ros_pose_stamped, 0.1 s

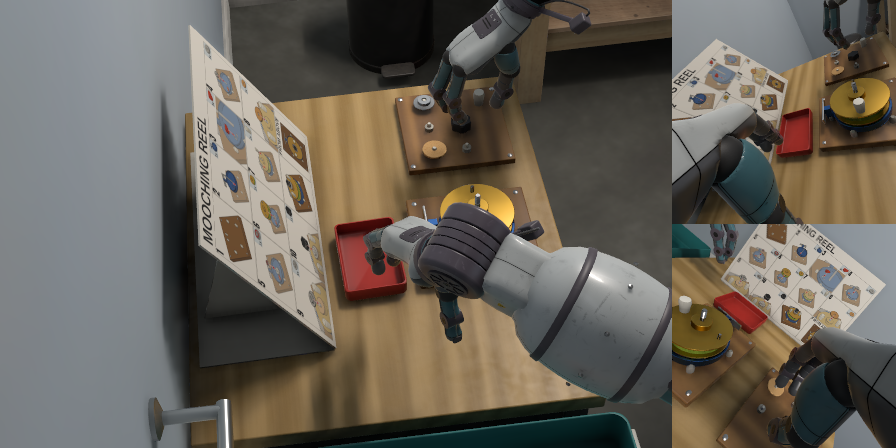R 644 180 104, 1 0 -100, 83 56 1, 41, tips 22 27 153, 34 89 155, 9 89 154. L 633 565 122, 0 0 -100, -78 63 0, 119, tips 21 14 152, 30 -129 154, 5 -130 154. Camera 399 1415 1311, 24 -60 -76, -95 -30 -6
right_pose: {position: {x: 0.6437, y: 0.1803, z: 0.1043}, orientation: {x: 0.470, y: 0.883, z: 0.003, w: 0.003}}
right_gripper: {position: 0.0414}
right_thumb: {thumb_x: 0.0216, thumb_y: 0.0269, thumb_z: 0.1531}
right_index: {index_x: 0.0339, index_y: 0.0887, index_z: 0.1547}
right_middle: {middle_x: 0.0090, middle_y: 0.0887, middle_z: 0.1543}
left_pose: {position: {x: 0.6333, y: 0.5650, z: 0.1216}, orientation: {x: -0.432, y: 0.902, z: -0.001, w: 0.000}}
left_gripper: {position: 0.1190}
left_thumb: {thumb_x: 0.0212, thumb_y: 0.0144, thumb_z: 0.1516}
left_index: {index_x: 0.0299, index_y: -0.1295, index_z: 0.1536}
left_middle: {middle_x: 0.0054, middle_y: -0.1302, middle_z: 0.1543}

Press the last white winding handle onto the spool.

right_pose: {position: {x: 0.6526, y: 0.1276, z: 0.0903}, orientation: {x: 0.472, y: 0.882, z: -0.001, w: 0.001}}
right_gripper: {position: 0.0415}
right_thumb: {thumb_x: 0.0215, thumb_y: 0.0270, thumb_z: 0.1531}
right_index: {index_x: 0.0339, index_y: 0.0885, index_z: 0.1547}
right_middle: {middle_x: 0.0089, middle_y: 0.0888, middle_z: 0.1542}
left_pose: {position: {x: 0.6333, y: 0.5651, z: 0.1216}, orientation: {x: -0.432, y: 0.902, z: 0.000, w: 0.000}}
left_thumb: {thumb_x: 0.0220, thumb_y: 0.0148, thumb_z: 0.1515}
left_index: {index_x: 0.0298, index_y: -0.1292, index_z: 0.1532}
left_middle: {middle_x: 0.0055, middle_y: -0.1303, middle_z: 0.1543}
